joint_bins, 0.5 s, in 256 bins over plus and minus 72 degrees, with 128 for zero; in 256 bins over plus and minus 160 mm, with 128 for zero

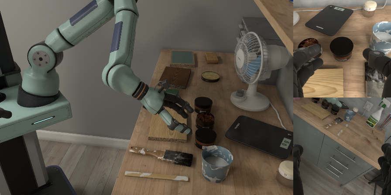R joints -3 2 1 141 74 38 -75, 473 -35 235, 42 78 -46, 90 -31 30, 152, tips 0 -92 177, 15 90 178, -15 90 178. L joints 54 34 53 124 80 -85 57, 618 509 104, 53 63 -57, 76 -65 0, 84, tips 0 54 177, 15 -52 178, -15 -52 178. Torso joints 524. Camera 1181 -50 670, -70 49 -52, 57 82 0

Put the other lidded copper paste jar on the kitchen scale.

128 128 128 128 128 128 128 255 128 128 128 128 128 128 128 128 128 125 142 122 116 123 123 130 140 128 128 128 128 128 128 128 128 128 128
